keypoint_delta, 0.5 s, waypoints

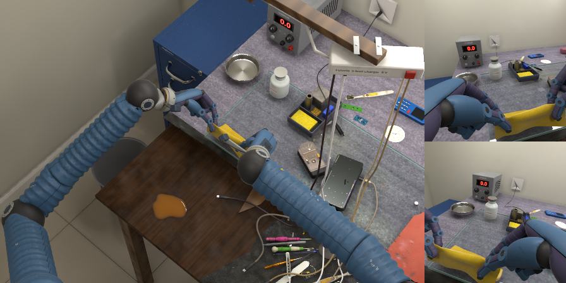R 52 1592 1032, -38 82 43, 72 -4 70, 0, tips 16 25 145, 15 43 143, 6 37 68, -9 36 57. L -38 1593 1102, 55 76 -33, -55 4 -83, 0, tips 17 -33 145, 16 -51 141, 7 -37 67, -9 -35 58. Camera 1731, -2 84 55, 100 2 0

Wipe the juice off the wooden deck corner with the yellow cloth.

R413529429512489530507486523t499520499i504480489m500499498r500500500 L417523443506500509508496508t499482498i502515493m500500499r500501501
